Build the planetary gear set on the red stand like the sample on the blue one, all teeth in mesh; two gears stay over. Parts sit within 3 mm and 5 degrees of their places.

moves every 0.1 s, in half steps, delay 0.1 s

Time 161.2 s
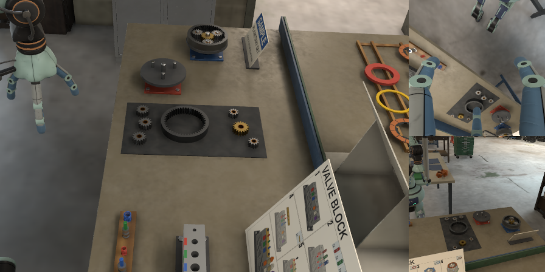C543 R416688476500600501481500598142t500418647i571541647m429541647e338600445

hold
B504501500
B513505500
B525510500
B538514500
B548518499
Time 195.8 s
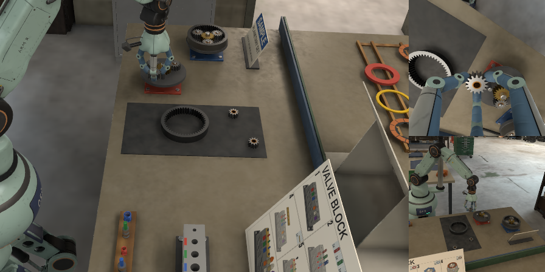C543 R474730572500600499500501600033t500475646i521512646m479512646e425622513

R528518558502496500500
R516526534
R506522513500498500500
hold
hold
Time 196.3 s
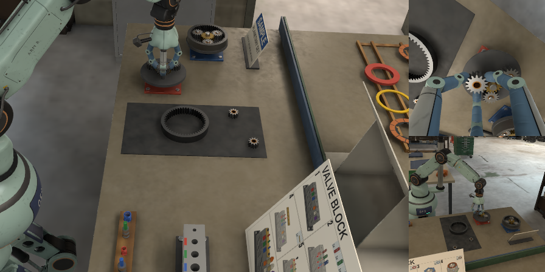C543 R479734583499600499497501600033t500475646i521512646m479512646e430632523

R500500498502500498500
hold
hold
hold
R500502500
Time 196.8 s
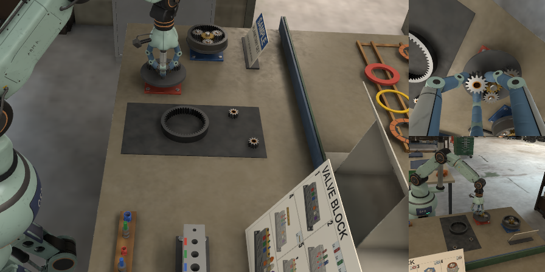C543 R479735583500600500497500600033t500475646i521512646m479512646e430632522

R500506502498502500500
R500508500
R500508500
R500510500
R500514500
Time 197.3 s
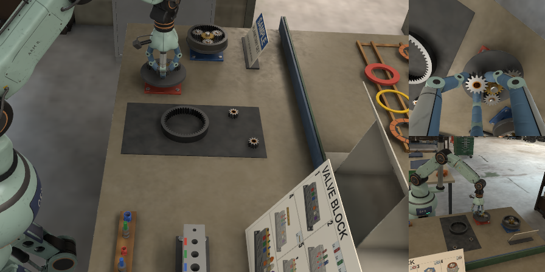C543 R479736583500600499498501600033t500475646i521512646m479512646e430633523

R500516500
R500516500
R500514500
R500512500
R500510500
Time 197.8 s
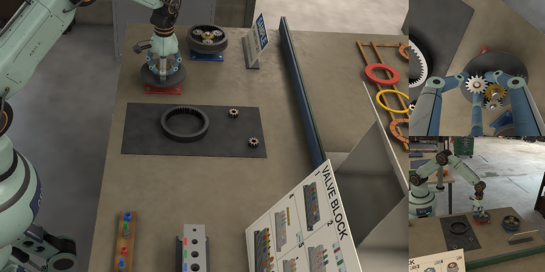C543 R479741583500600499498501600033t500475646i521512646m479512646e431634524

R500506500
R500502500
hold
hold
R500502500t500508497i489495496m510494496
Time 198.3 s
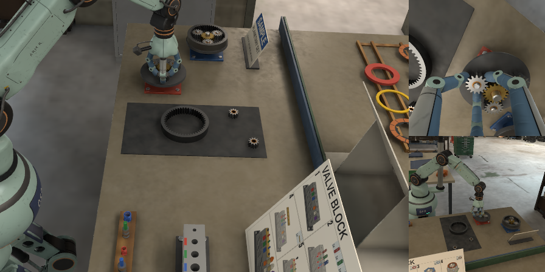C543 R479742583500600499498501600033t500475646i521512646m479512646e432635525

Rt500499500i499500500m501500500
Rt500498500i502501500m498501500
Rt500496500i503502500m497502500
Rt500490500i509505500m491505500
Rt500477500i522512500m478513500
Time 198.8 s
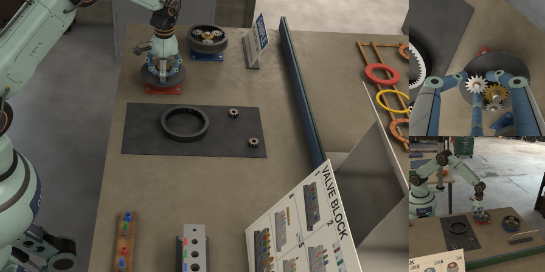C543 R479742583500600499498501600040t500472646i524514646m477514646e432635525

R500500500t500469500i535520498m464520498
Rt500465500i546527494m453527494
Rt500468500i549529487m451528487
Rt500481500i522513496m480512497
Rt500491500i501500503m500500503
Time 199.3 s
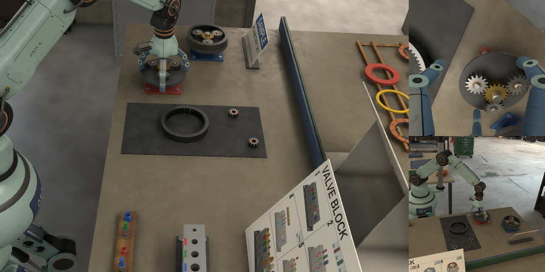C543 R479742583500600499498501600142t500425647i580546640m420546640e432635525

Rt500494499i489494507m511494507
Rt500497500i491495506
hold
Rt500501500m502499501
hold
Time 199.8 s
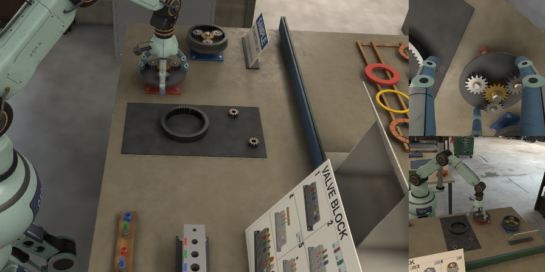C543 R479742583500600499498501600142t500418647i572542646m428542646e432635525

hold
hold
R500488500
R500468500
R506452487
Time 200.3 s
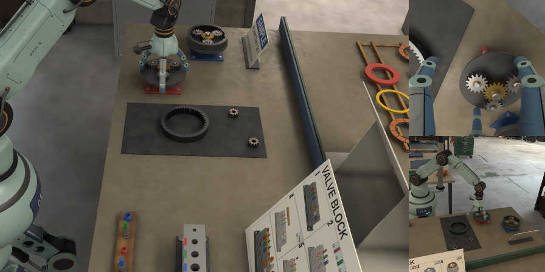C543 R479740583500600499498501600142t500418647i571541647m429541646e431635524

R515444465
R525454441
R534480422
R538502411
R540514407
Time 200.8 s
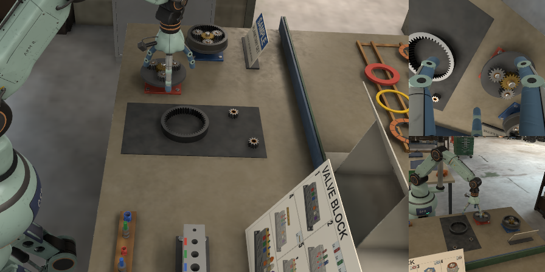C543 R485730569500600499498501600142t500418647i571541647m429541646e430627516

R538524409500500500500
R538532411
R534538422
R530540432
R522536450500500500500
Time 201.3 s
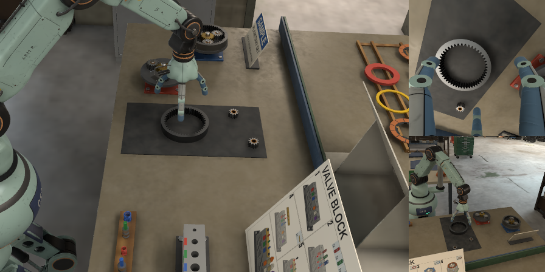C543 R495738546500600500498500600142t500418647i571541647m429541646e435626506

R515528465
R507518481
R503508491
hold
hold
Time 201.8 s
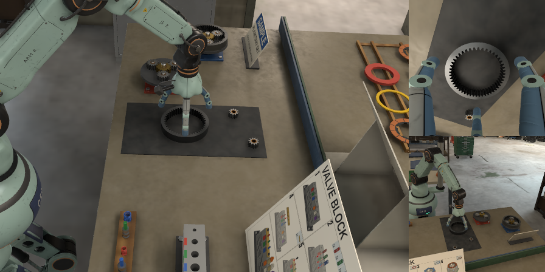C543 R498743539500600500498500600142t500418647i571541647m429541646e438627503

hold
Rt500493497i506503497m494503497
hold
Rt500494497i505503497
hold
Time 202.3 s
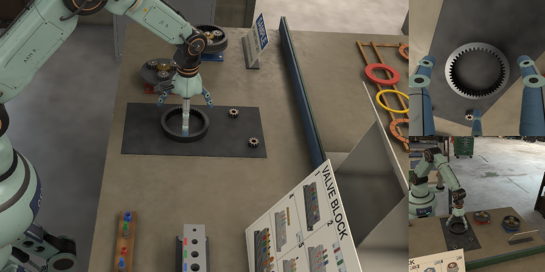C543 R498743539500600500498500600142t500412644i576544645m424544644e438627503

hold
hold
hold
hold
hold
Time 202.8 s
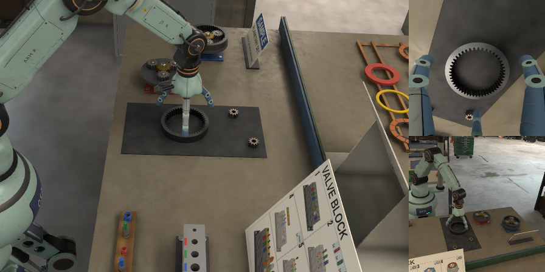C543 R498743539500600500498500600142t500411643i577544644m423544644e438627503

R500516502
R500534502
R502540502
R502534502
R500520500
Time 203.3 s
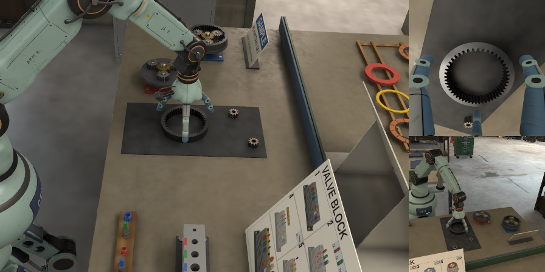C543 R498750539500600500498500600142t500411643i577544644m423544644e441630504

R500506500500500500500
hold
hold
Rt500512504i490494503m510494503
hold
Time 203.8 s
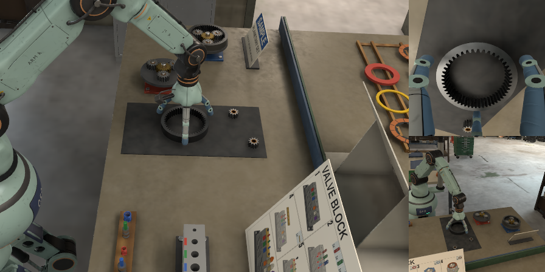C543 R498752539500600500498500600142t500411643i577544644m424544644e442632505

Rm509495502
Ri494497501m506497501
Rt500502502i493496503m508496503
Rt500515505i477487505m523487505
Rt500528506i462478504m538478504
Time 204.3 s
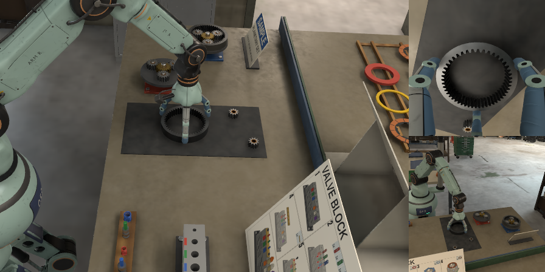C543 R498751539500600500498500600140t500421647i567539647m433538646e442632505

Rt500532505i457476502m542476502
R500488500t500531504
R500466500i458476501m541476501
R499434504
R495408509i458475501m542475501
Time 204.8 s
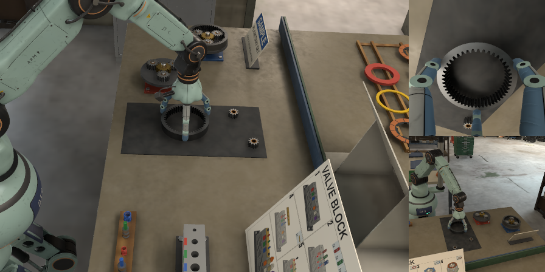C543 R498747539500600500498500600137t500423648i566538647m434538647e441630504

R489400530500502500500
R479416558
R471440586
R465468599
R464486603
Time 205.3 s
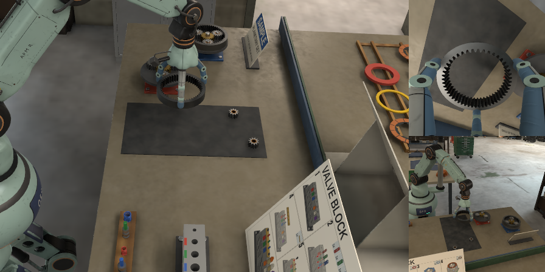C543 R493728554500600499499501600137t500423648i566538647m434538647e433624506

R462492605502502500500
R462494603
R462494603
R465498599t500530504i459474501
R469508586500502500500
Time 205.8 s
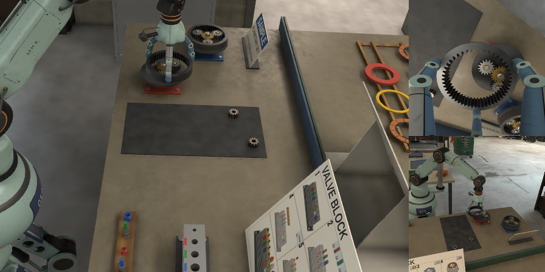C543 R483727582500600499500501600137t500423648i566538647m434538647e431630519

R478518562
R489526532
R495520509
hold
R500496498
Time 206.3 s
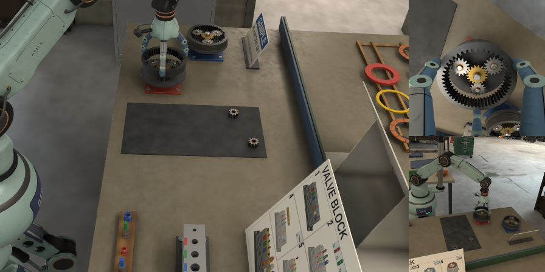C543 R479733593500600499501501600137t500423648i566538647m435538647e431638529

hold
hold
hold
Rt500529504m541474501
hold
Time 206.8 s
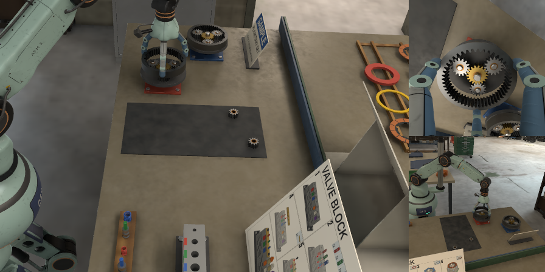C543 R479733593500600499501501600137t500423648i566538647m435538647e431638529

R498494498
hold
hold
hold
R498496500
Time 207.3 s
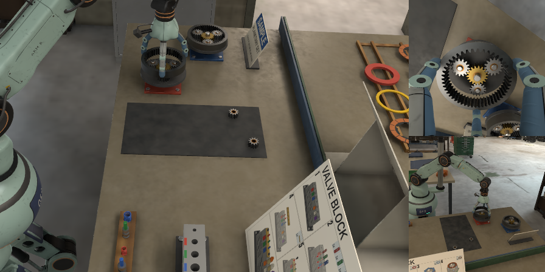C543 R479733593500600499501501600137t500422648i566538647m434537647e430637528

R498500500
R498502500
R500502500
R500500500
R500500500500498500500
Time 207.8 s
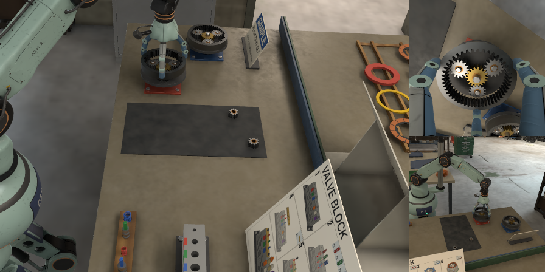C543 R478735593500600499501501600137t500422648i566538647m434537647e431638529

R500502498500496500500
R500504498500494500500
R498508498500494500500
R498508500500492500500
R500506500500490500500i460473501
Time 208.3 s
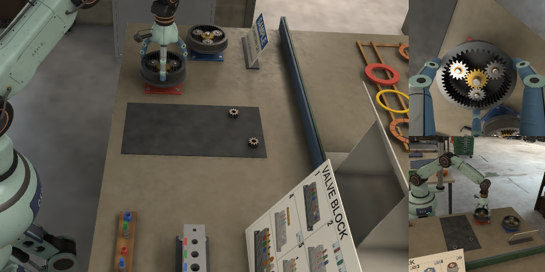C543 R478737593500600499496501600137t500422648i566538647m434537647e431639529

R500504500500492500500
R500502498
R498500498500498500500
hold
hold
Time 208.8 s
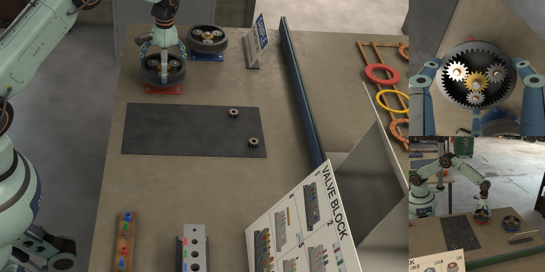C543 R478740593500600499492501600137t500422648i566537647m434537647e431640530

hold
R500500500t500515504i480487504m521487504
Rt500501500i500500501m500500501
Rt500498500i502501500m498501500
Rt500498500i502501500m498501500
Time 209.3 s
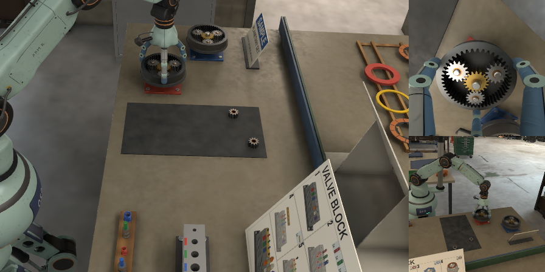C543 R478740593500600500492500600141t500420647i568538647m433538647e432640530

hold
hold
R500490498
R500472498
R498448498
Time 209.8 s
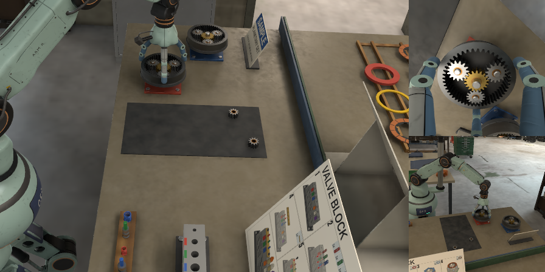C543 R478738593500600499492501600142t500419647i569539647m431539647e431640530

R493424497i501501500m498501500
R484412490m498502500
R473418482i501502500
R470432478t500499499i501501500
R474456480
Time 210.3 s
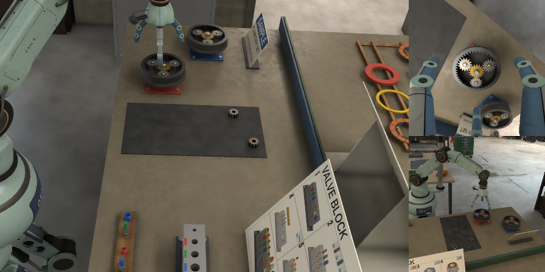C543 R474718590500600500491500600142t500419647i570541647m429540647e426630524

R484474488
R493490495
hold
hold
hold
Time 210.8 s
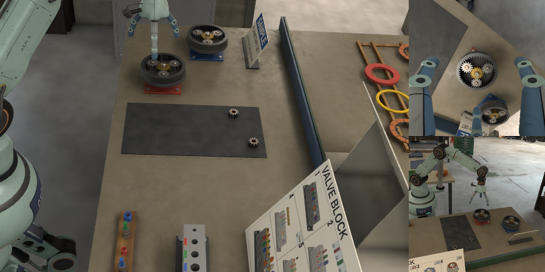C543 R471713588500600499491501600142t500418646i571541647m429541647e423625520

hold
hold
R500500502
hold
hold
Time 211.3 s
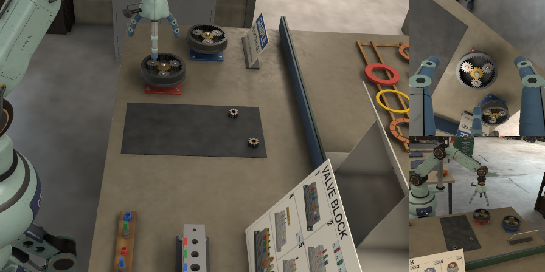C543 R471713588500600499491501600142t500418646i571541647m429541647e423625521

hold
hold
hold
hold
hold
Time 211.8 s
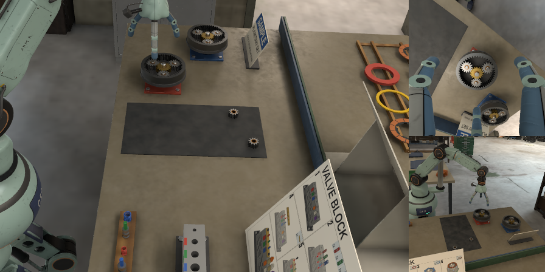C543 R471713588500600499491501600142t500418646i571541647m429541647e423625521

hold
hold
hold
hold
hold
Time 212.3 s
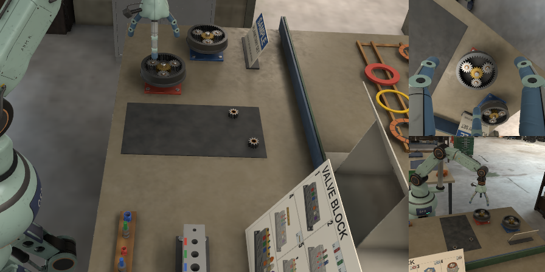C543 R471713588500600499491501600142t500418646i571541647m429541647e423625521

hold
hold
hold
hold
hold
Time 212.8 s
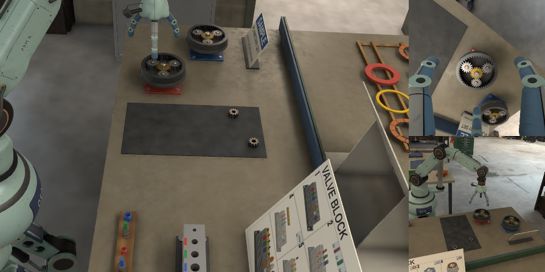C543 R471713588500600499491501600142t500418646i571541647m429541647e423625521

done
